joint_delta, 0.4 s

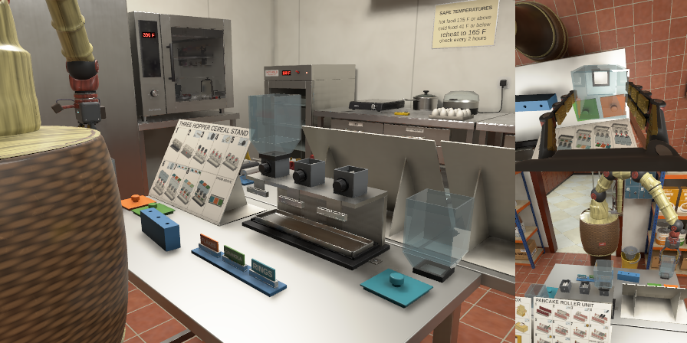R joints -43 35 41 62 1 41 64, 519 461 179, 0 1 -100, 37 93 1, 99. Torso joints 394. Base. Camera -208 -598 435, 81 53 -24, 54 -84 -2

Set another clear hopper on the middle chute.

R562393532594513478395490 B500500500
